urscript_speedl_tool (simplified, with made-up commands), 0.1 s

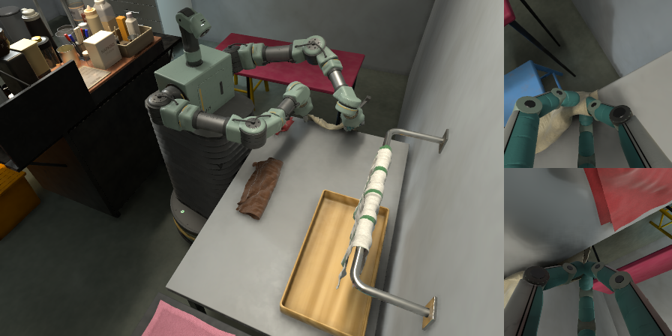R 203 938 1212, 23 82 52, -17 -50 85, 0, tips 0 -13 145, 4 -2 147, -6 0 147. L 413 939 1118, 36 81 46, 88 -13 -45, 6, tips 0 0 147, 18 -10 143, -9 -8 148. Base. Camera 1769, -3 73 68, 100 4 0

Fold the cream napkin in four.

right: speedl(in_tool([0.046, -0.072, -0.035, 0.00, 0.00, 0.00]), a=5)
right: rq_move(242)
right: set_thumb([0.000, 0.000, 0.000])
right: set_index([0.000, 0.000, 0.000])
right: set_middle([0.000, 0.000, 0.000])
left: speedl(in_tool([-0.087, 0.007, -0.043, 0.00, 0.00, 0.00]), a=5)
left: rq_move(236)
left: set_thumb([0.000, 0.000, 0.000])
left: set_index([0.000, 0.000, 0.000])
left: set_middle([0.000, 0.000, 0.000])
set_base([0.000, 0.000, 0.00])
